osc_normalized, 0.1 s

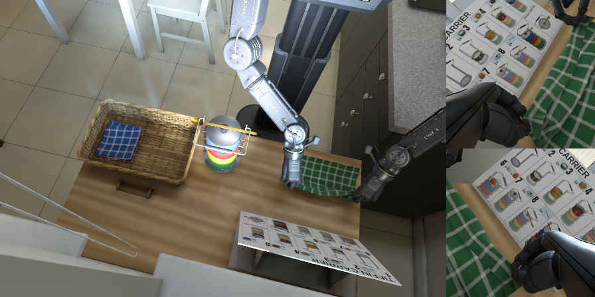R 447 37 82, 4 1 -100, 97 25 4, 0, tips 13 38 102, 19 46 104, 5 46 103, -8 36 47, -18 35 43. L 444 265 81, 4 0 -100, -90 43 -3, 0, tips 13 -35 102, 19 -46 105, 5 -46 103, -8 -36 47, -18 -35 43. Base. Camera 839 -158 1069, -42 -6 -91, -22 97 4

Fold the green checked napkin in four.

[0.056, 0.000, -0.036, 0.000, 0.000, 0.000, 1.00, 0.000, 0.000, 0.000, 0.000, 0.000, 0.000, 0.000, 0.000, 0.000, 0.000, 0.000, 0.000, 0.000, 0.000, 0.000, 0.040, -0.003, -0.028, 0.000, 0.000, 0.000, 1.00, 0.000, 0.000, 0.000, 0.000, 0.000, 0.000, 0.000, 0.000, 0.000, 0.000, 0.000, 0.000, 0.000, 0.000, 0.000, 0.000, 0.000, 0.000]
